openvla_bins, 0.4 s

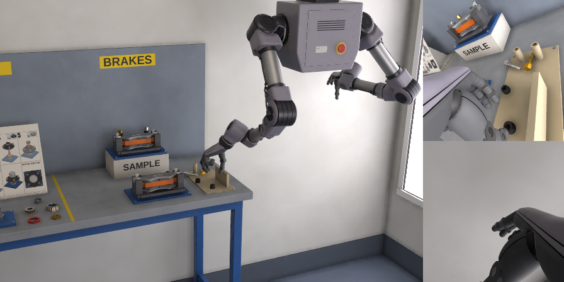R 614 -257 2781, -7 73 68, -13 -69 71, 96, tips 15 -12 123, 26 105 124, 5 106 125, -16 106 122, -40 102 103. L 10 124 2368, -2 96 29, 91 13 -40, 42, tips 15 -18 124, 23 -75 126, 5 -74 125, -11 -40 66, -27 -38 59. Base. Camera 1783, 1 -95 -31

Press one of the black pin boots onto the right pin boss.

128 128 128 128 128 128 255 128 128 128 128 128 128 128 128 128 128 128 128 128 128 128 126 135 125 130 120 125 102 128 126 128 128 129 128 128 129 128 128 128 129 128 128 129 128 128 128
